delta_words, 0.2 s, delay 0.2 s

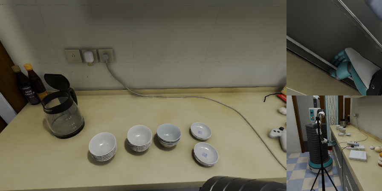R 321 722 254, -5 -34 94, -2 94 34, 22, tips 15 28 125, 21 65 125, 4 65 125, -12 66 121, -28 68 109. Base. Head -38 37. Camera 1488, 1 61 79, 100 -1 0

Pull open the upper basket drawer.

R away 11 open 1t500500500i500499500m500501499l500499500
